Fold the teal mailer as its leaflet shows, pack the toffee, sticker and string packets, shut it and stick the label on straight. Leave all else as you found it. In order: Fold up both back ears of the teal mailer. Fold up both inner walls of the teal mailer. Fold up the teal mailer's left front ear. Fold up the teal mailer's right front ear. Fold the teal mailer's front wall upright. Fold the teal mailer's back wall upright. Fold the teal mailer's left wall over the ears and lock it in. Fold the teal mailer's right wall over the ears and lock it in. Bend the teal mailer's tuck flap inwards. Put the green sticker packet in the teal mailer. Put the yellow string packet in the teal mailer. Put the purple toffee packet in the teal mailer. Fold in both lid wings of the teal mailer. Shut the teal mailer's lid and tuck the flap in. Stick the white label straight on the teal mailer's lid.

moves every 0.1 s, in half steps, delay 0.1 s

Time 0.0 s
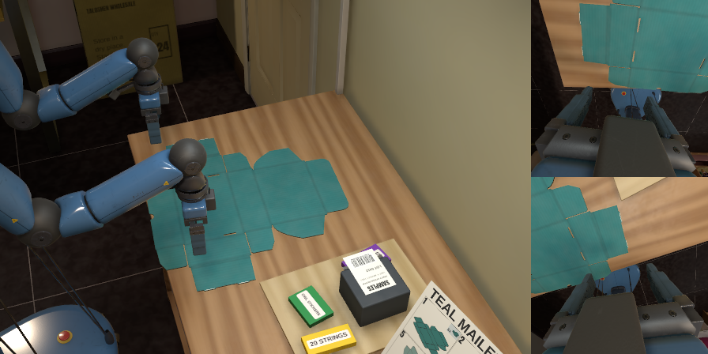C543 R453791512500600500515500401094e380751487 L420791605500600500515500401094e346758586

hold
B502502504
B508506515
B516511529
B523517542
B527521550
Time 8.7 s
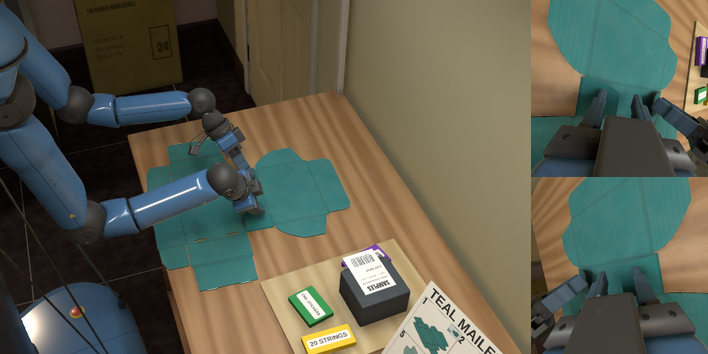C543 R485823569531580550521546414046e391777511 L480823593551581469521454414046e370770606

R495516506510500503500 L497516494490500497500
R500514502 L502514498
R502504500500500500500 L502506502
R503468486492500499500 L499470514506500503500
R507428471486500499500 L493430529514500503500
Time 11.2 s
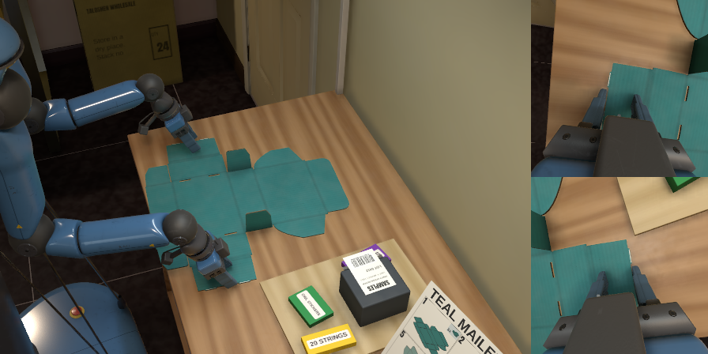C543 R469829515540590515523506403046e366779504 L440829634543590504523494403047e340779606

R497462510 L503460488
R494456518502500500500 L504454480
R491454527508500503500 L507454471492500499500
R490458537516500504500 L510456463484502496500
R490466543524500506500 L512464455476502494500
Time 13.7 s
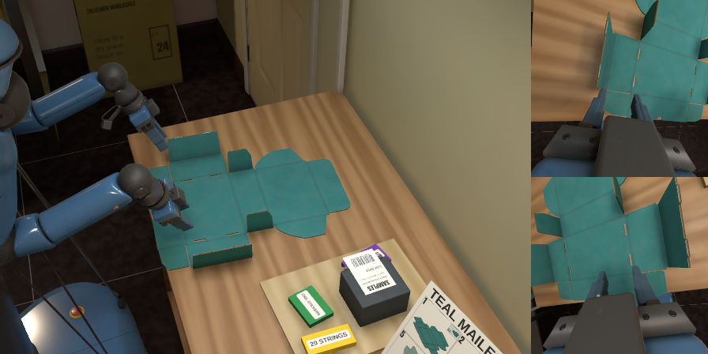C543 R439813545536588532522525406045e348775492 L420811610544590496523485404046e317778601

R449558529490498497500 L490576501516500504500
R468536517 L498550502510500503500
hold
L500500500
hold
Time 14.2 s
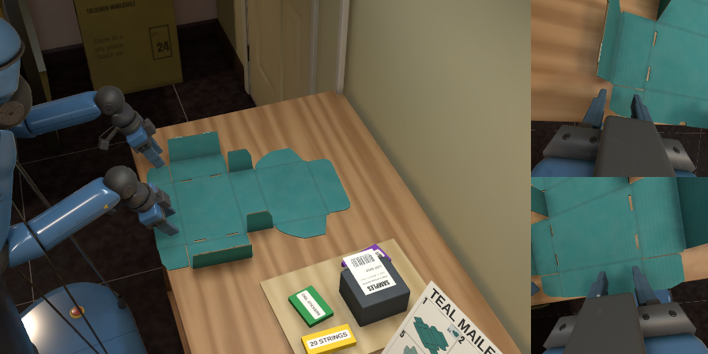C543 R433821549537589528523521405045e347773485 L418822610543590504523493403046e314778601

hold
R500500502 L500500500
hold
L498500502
hold
hold
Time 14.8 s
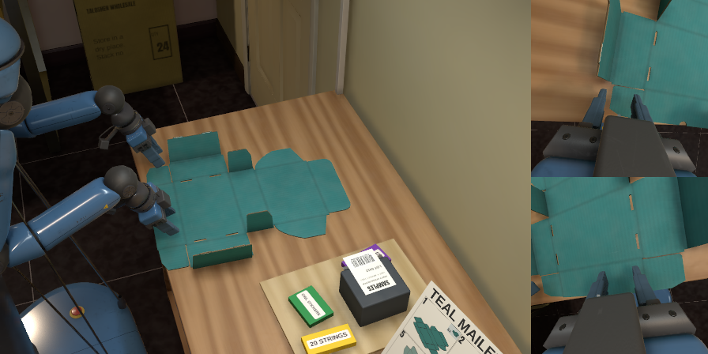C543 R433821550537589528523521405045e347773485 L418822611543590504523493403046e314778601

hold
R504526502500502500500 L506526499
R508548505 L511550495
R506540505 L509542495
R502522502 L503522494
R498508502 L501510492
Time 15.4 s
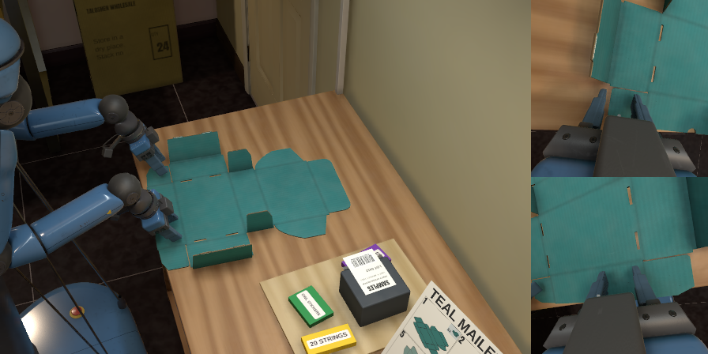C543 R434828550537589528522521405045e348774485 L420830610543590504523493403046e315778602

R498506504 L501506488
R500506504500500502500 L502504484
L504502482
R500506502 L503490486
L503476486
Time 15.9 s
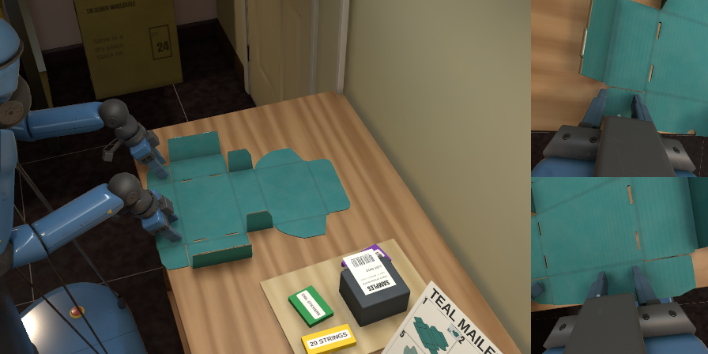C543 R434828551537589527522519404046e349774485 L420830608542590505523494403048e315778602

L506464482
L506458478496500500500
L509456471490500499500
L512460463484500496500
L512468457476502494500
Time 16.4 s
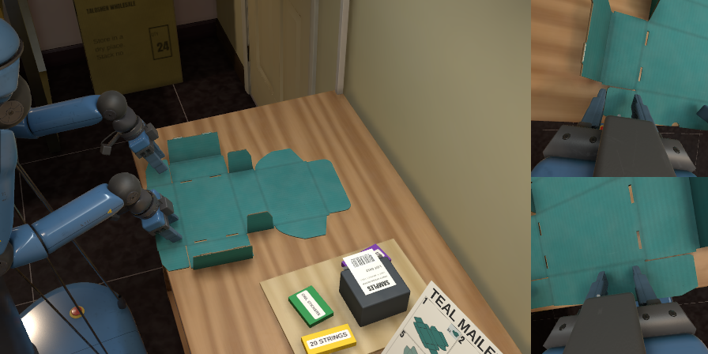C543 R434828550538589526522519404046e349774485 L421819604543590502524491403048e317778603

L513478451469502493500
L515494445467502493500
L516508441467502493500
L516528439470502495500
L519520448476500494500
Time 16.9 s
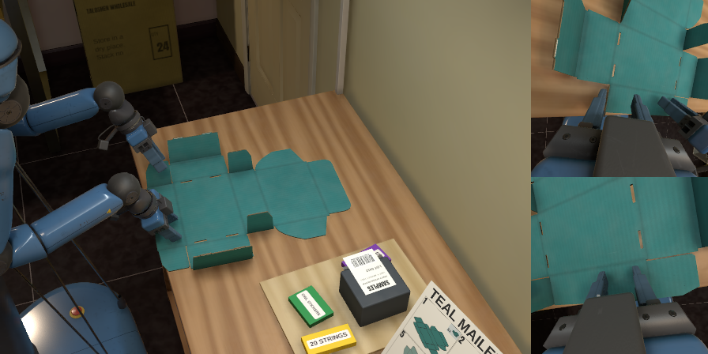C543 R433829551537589527522520405045e349774485 L424815591548586481522467408046e317779603

L512522457482500496500
R500504496500500500500 L507528465486500497500
R507488473496500500500 L505530472490500497500
R513476445490500499500 L504530482490500497500
R519482424488500497500 L503524488490500497500
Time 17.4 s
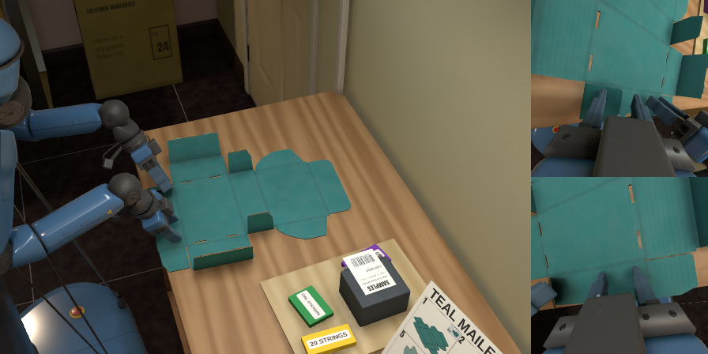C543 R434827547537589525522518404045e346773487 L426822581551581470521454414046e317778603

R521496412486500497500 L501518494492500499500
R518510419488500497500 L500512498
R514520435490500497500 L500510500
R509524467
R503520494 L500508498
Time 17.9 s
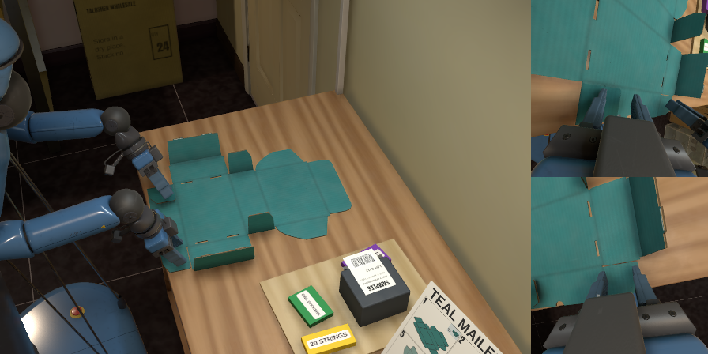C543 R439828527539590516523508403045e339772494 L427825580552578466520450416045e317778603

R499510508 L500508496
R499508514 L501508494
R498506518
R496504518
R499492514
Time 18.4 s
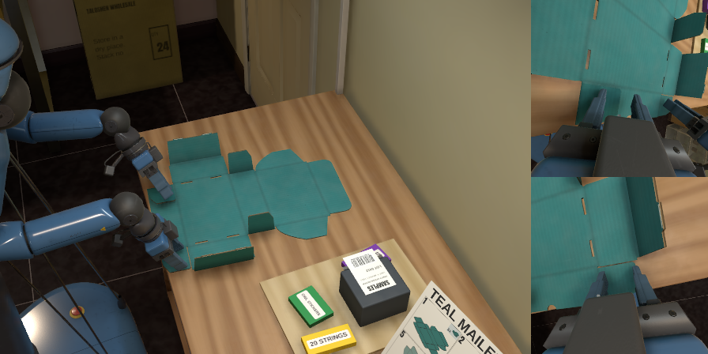C543 R438829529540590515523506403046e341772492 L427825580552579467520451415046e317778603

R499478510
R499464510
R496460516
R496460524506500501500
R495460528512500503500
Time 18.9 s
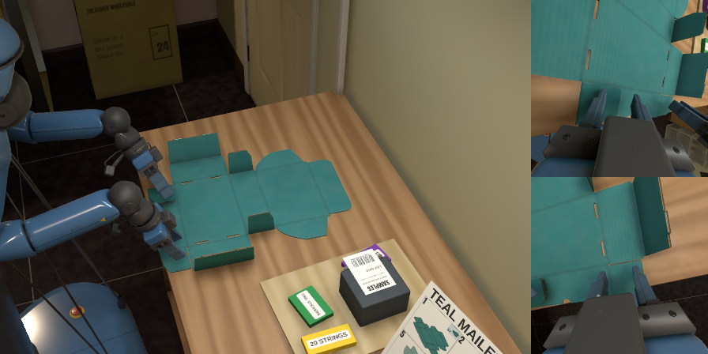C543 R437821533540590516523507403045e342772490 L427825580552579467520451415046e317778603

R495466534522500506500
R492476539527500507500
R490486545527500507500
R489494547527500507500
R491506547524500506500
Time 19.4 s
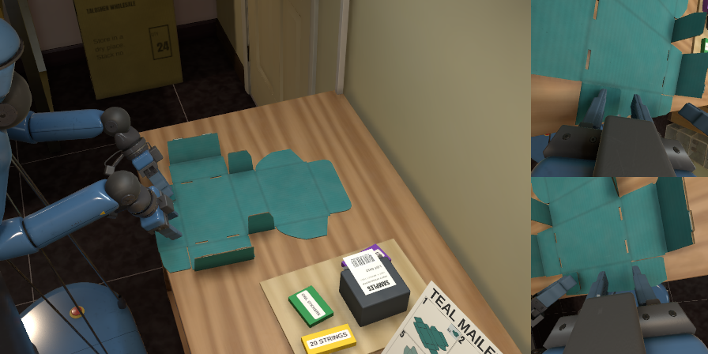C543 R435814543535587536522529407045e342773491 L427825580552579467520451415046e317778603

R490518545520500506500 L500504498
R490524541514500503500 L497482506502500500500
R493528535510500501500 L494456518506500503500
R493530527510500501500 L492438523508500503500
R494530518510500503500 L492438523508502501488
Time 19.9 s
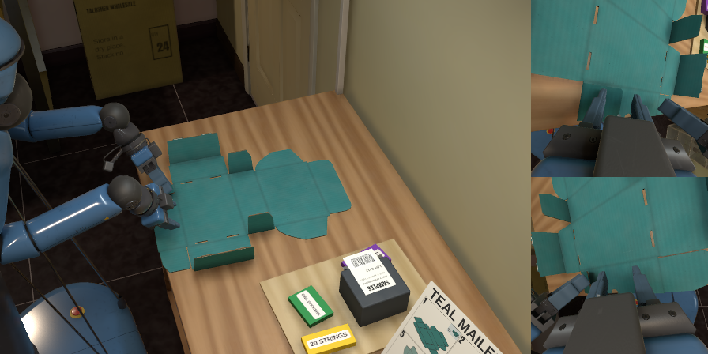C543 R433820555532582548520544412045e344773488 L426819582551580469521454414046e317778603

R497524510510500503500 L492454523515512495500
R500518504508500501500 L494472524519522492500
R500512502504500500500 L492478521521526490500
R498504500 L492478521523526488500
R501476490496498500500 L488478517523526488500
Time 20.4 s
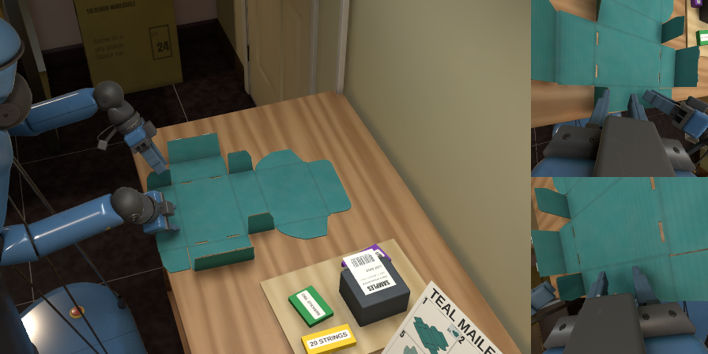C543 R432826557531579553519550415045e343773489 L424808588551582474503467405034e315778602

R502450482492500499500 L483482512521526490500
R502438478492500497500 L480486500521526490500
R502440478490500495500 L479492488521526488500
R506456476487502487500 L480500480521526488500
R509474473484504478500 L482504478523526490500
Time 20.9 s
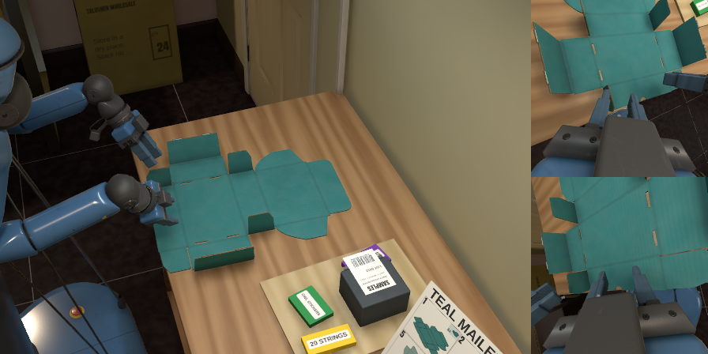C543 R433812552534581547521542412045e341772488 L419805589554581477476489404034e309777603

R507480471482506474500 L482504476521526490500
R503482470482506474500 L482504476521526488500
R497488470483506472500 L480504476521526488500
R491496471483504472500 L482504476521526490500
R486506477482504474500 L482504476521526490500
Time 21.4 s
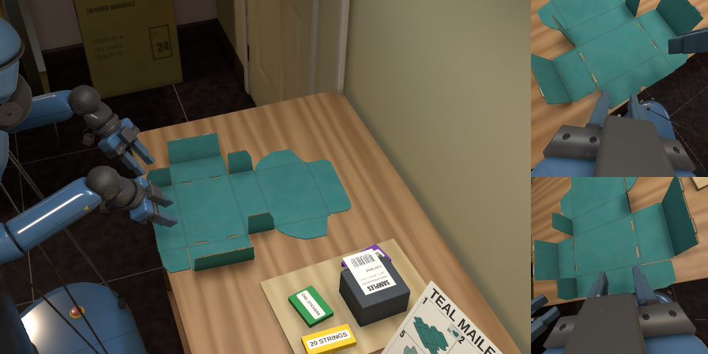C543 R433808543556577531524521405045e337766475 L414806582557579480453513413034e302775608

R484514480482506474500 L484504476519524490500
R484518482483506472500 L489502485513516493500
R485516485484504474500
R493506491492502483500
hold
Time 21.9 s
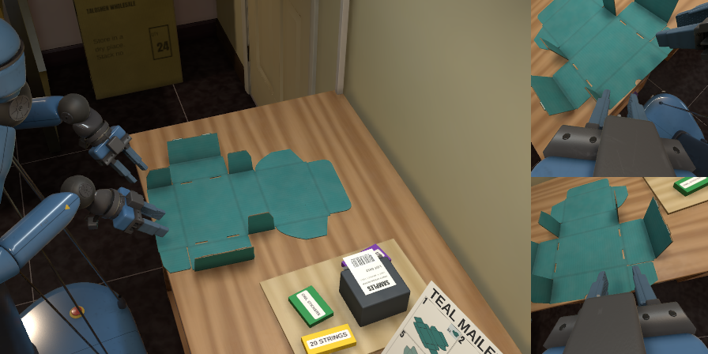C543 R429811539574565518524500403045e349763458 L411806578559578481442526423034e300774611

R500500500
hold
hold
hold
hold
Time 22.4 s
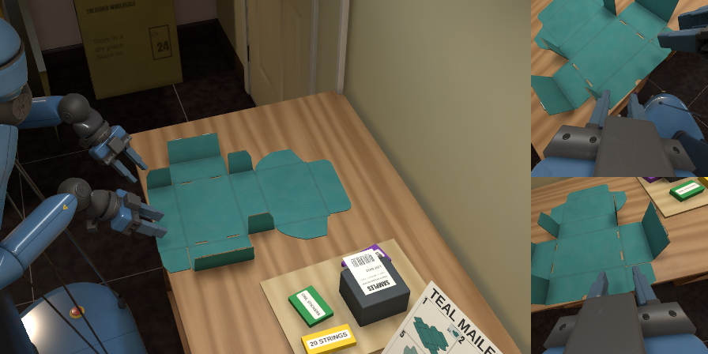C543 R429811538575564517523500403045e349763458 L411806578559578481442526423034e300774611

R500498502
hold
hold
hold
R508514499500500500484 L502500498513514493492
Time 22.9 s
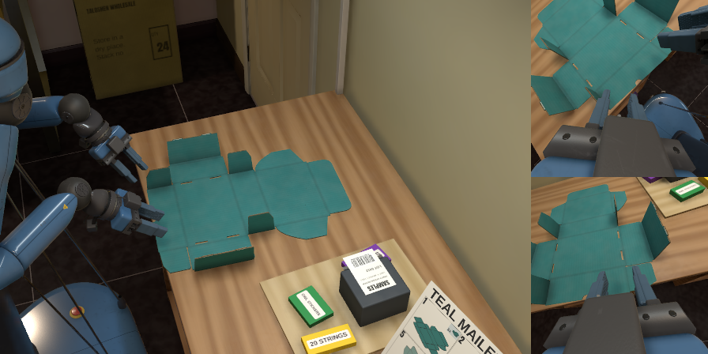C543 R429811539575564517523500403045e349763458 L411806578559578481442526423034e300774611

R516526498 L502500496525530488500
R516530498 L503500494529534487500
R516530500 L503498494530534485500
R516530498500498500500 L503498494530534485500
R516530498 L503498494528534485500
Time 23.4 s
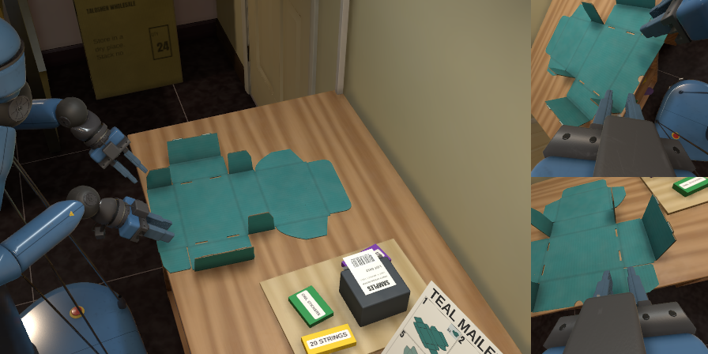C543 R434819538574564518523500403029e344765464 L412806577564575483427551454026e299774613

R516530498 L503500492528534485500
R516528500500498500470 L503500494527532487500
R508516499 L500498496517520492500
R502504500
hold
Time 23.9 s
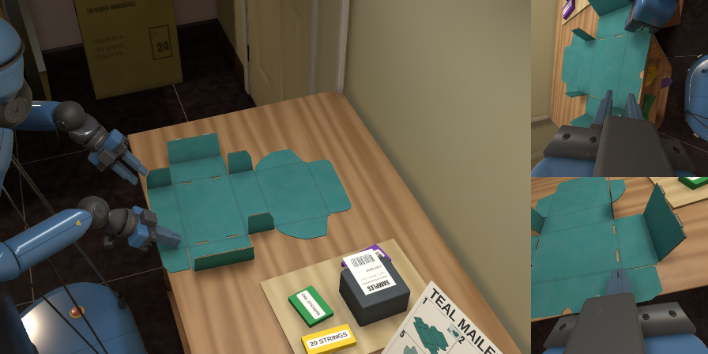C543 R437825538574564519525500403000e342766469 L412806576567572481426564481026e298773614

R500498500500500502500 L500500500
R504498498497502512500
R508496501494502524500
R510494503491500535500
R512494503488500543500
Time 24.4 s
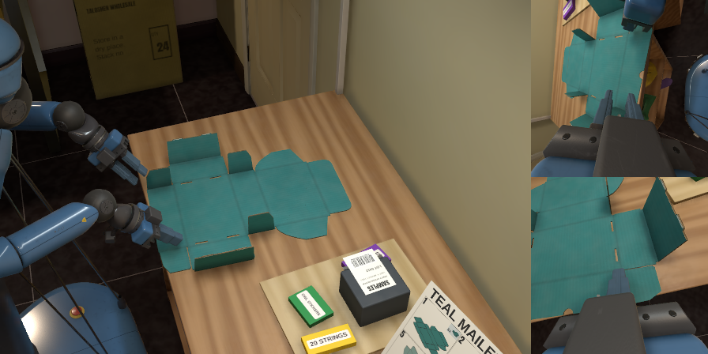C543 R438824538563577515524500403000e342769477 L412806576567572482426564481026e298773614

R514494505487500547500
R514496505487500549500
R514498503487500549500
R516498504487500549500 L504504500
R516500504487500549500 L524534502
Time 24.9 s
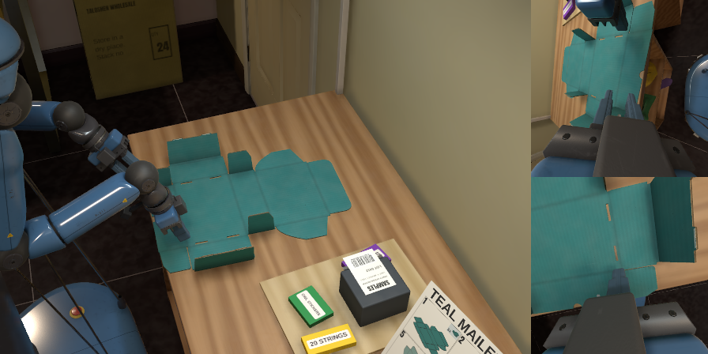C543 R442823539522597505524500403000e360778497 L412806576567572482426564481026e298773614

R514500503488500545500 L542560504
R508500501493500529500 L532542503
L510512501
L498500500
hold
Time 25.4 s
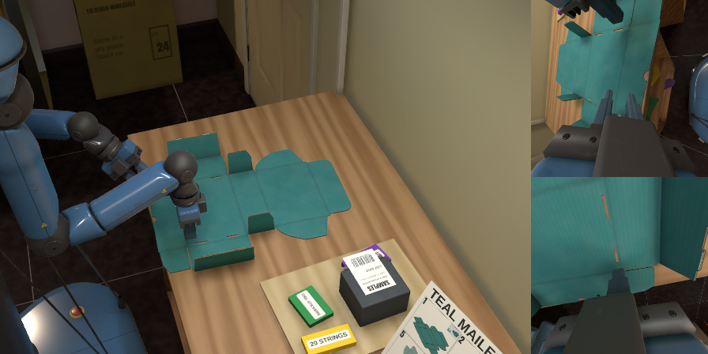C543 R444823540499600500525500403000e374779505 L419815576567572481426564481026e303775611

hold
hold
R487502489503502488540 L516514498
R472504477508502477540 L529528495
R469504471513500473540 L531530493
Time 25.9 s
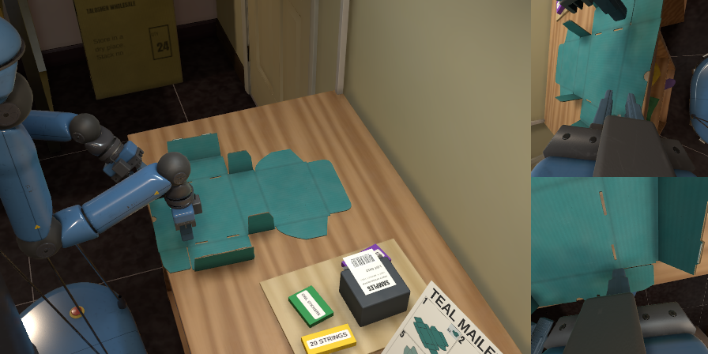C543 R441823537508600503524501403004e365779500 L422818576567572481426564481026e305776610

R475504467513500473540 L529530493
R487510465511502473527 L529530495
R504514460510502475500 L528530497
R514518459510502475500 L518526498
R516518463510502475500 L506522499
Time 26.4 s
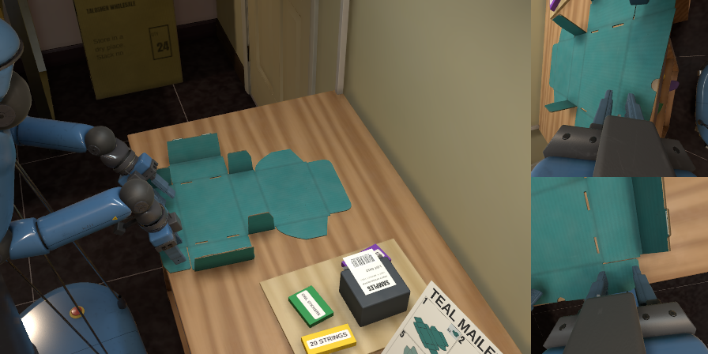C543 R439827527533594514524506403046e343774495 L429826574567572481426564481026e313778607

R506518480506500484500 L500512498
R500518498 L498508498
R499512508500500498500
R499506512 L500508498
R497502512
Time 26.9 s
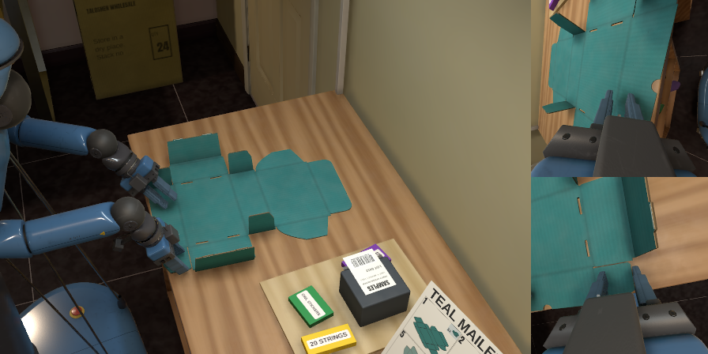C543 R439830526540590516524506403047e339772495 L429827574568571482426565481025e313778607

R497498514
R496486516
R498474516
R498464518
R496460524
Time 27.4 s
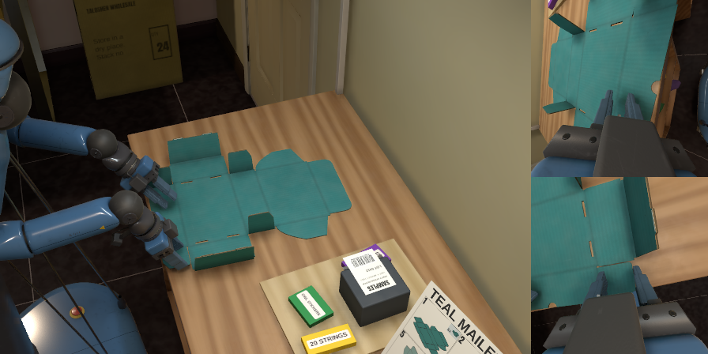C543 R439825527540590514524505403048e340772493 L429827574567572483426565482025e313778607

R493458531510500503500
R492462539518498506500
R490472545525498508500
R489482549531500509500
R489496555533500509500
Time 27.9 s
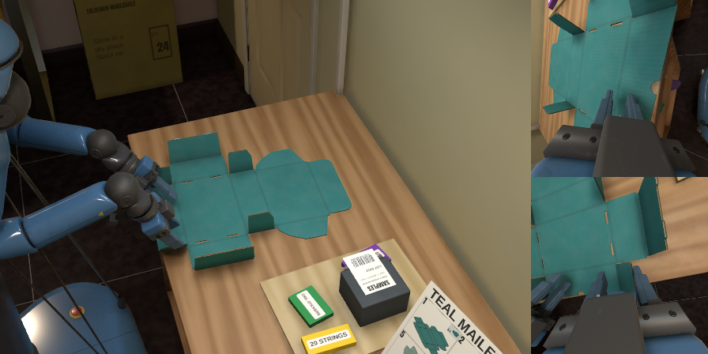C543 R437813536538589527523519405048e341772492 L429827574568572483426565482025e313778607

R486510559533498511500
R488524559529498509500
R493516552524500506500
R490522543518500504500
R490528537512500503500
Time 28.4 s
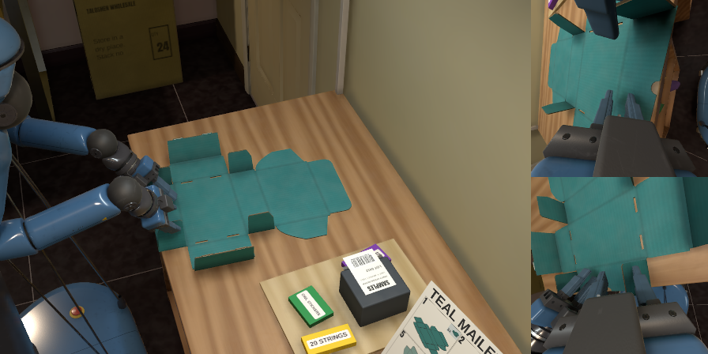C543 R433818550532583546522541412046e342773490 L429827574567572482426565481025e313778607

R493532527510500503500 L500508498
R496530518510500503500
R497524510510500503500
R500520504508500501500
R500514500504500500500
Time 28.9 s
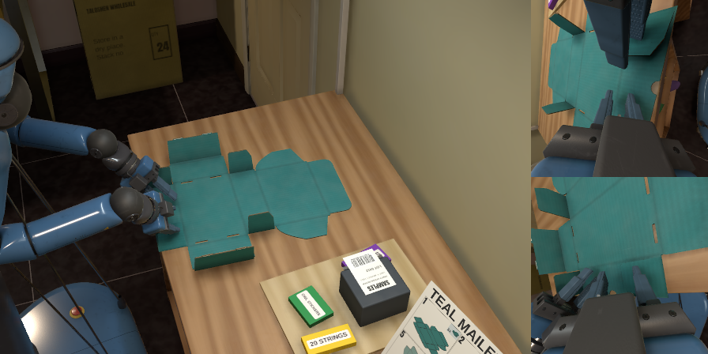C543 R432825555531579553521549415045e342772490 L429827574567572482426565481025e313778607

R502504498 L496504498
R503482492496498502500 L478480500
R504454482492498499500 L456452502
R504438478492500497500 L445434503
R500440478490502495500 L443434505
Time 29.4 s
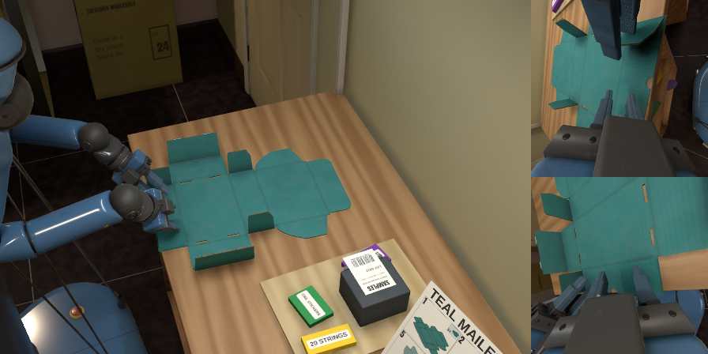C543 R433817551531581551521546414046e341772491 L421818574567572482426564481026e306776610

R504454476487502487500 L447434505
R509472473484504478500 L453438506
R509480471484506474500 L472464503
R505482470485506472500 L492490499
R497490470483506472500
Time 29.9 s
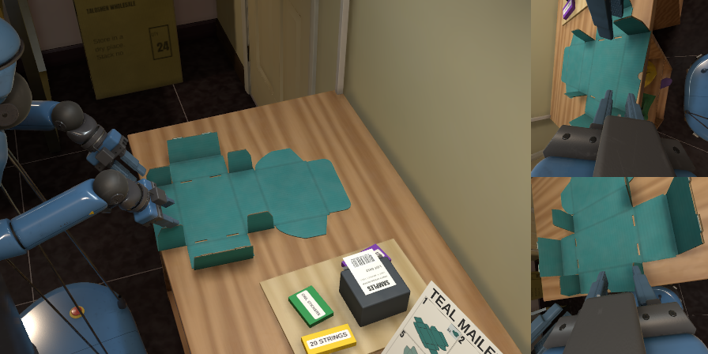C543 R434808544548579537525528407046e335769484 L411806576567572481426564481026e297773614

R493498471483504472500
R488506475482504474500
R484514478482506474500
R484516482483506472500
R485514487484504474500
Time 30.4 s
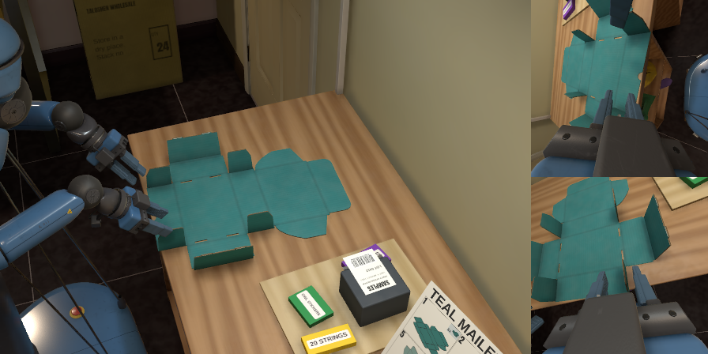C543 R430810537569569522525505403046e339762464 L411806576567572481426564481026e297773614

R493508491492502483500
hold
hold
hold
hold
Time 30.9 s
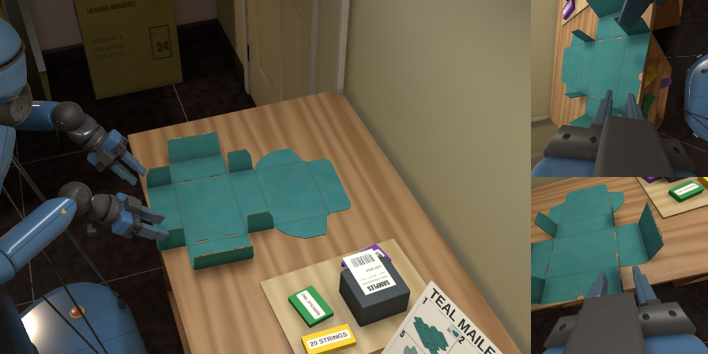C543 R429811536574564519524500403046e344761458 L411806576567572481426564481026e297773614

R508516505500502500484 L502498502
R517534508 L502498504
R521540510 L502500504
R519540510 L500500504500502500500
R517540508 L499500506
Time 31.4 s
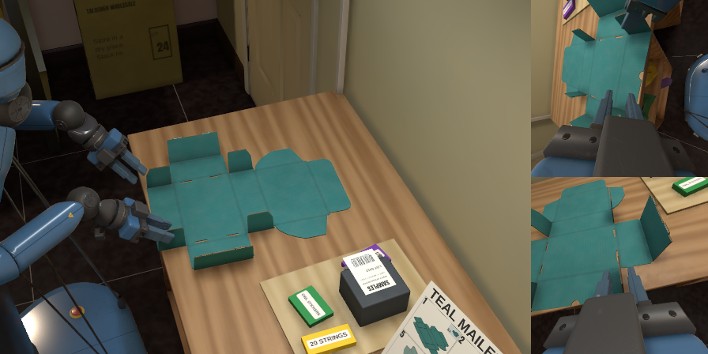C543 R434819538574564518524500403030e344765464 L411806576567572481426564481026e297773614

R515536508500500500470
R510522505 L502500502
hold
L500500500
R500500498500500502500
